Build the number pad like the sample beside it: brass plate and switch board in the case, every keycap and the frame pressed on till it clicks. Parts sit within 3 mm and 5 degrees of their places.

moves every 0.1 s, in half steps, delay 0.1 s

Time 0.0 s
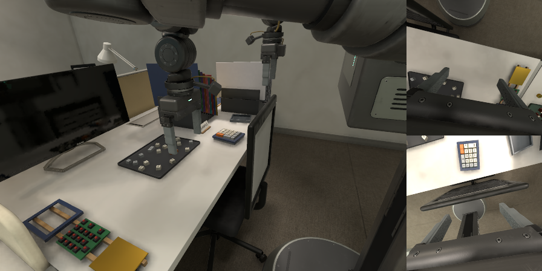C526 R560541440500600500548500588110e584449492 L486562369500600500452500412110e477482311

hold
L495500492
L488500477e504482476
L474500455e509468454
L464498435500500500490e514460435
L455502417e519460425
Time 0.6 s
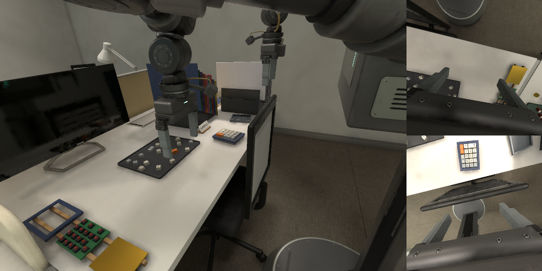C526 R560541440500600500548500588110e584449492 L482562363500600500452500412110e478479307

L450506409e522462422
L445518405e520488419
L445534405e516518419
L447554404e513538426
L447570404e512544433
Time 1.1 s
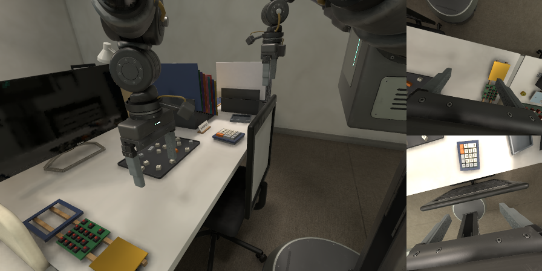C526 R560541440500600500548500588110e584449492 L470566341500600500452500412100e483475287

L449580407e512548443
L450584413e509552454
L459578427e510554459
L466572441e508554467
L477556460
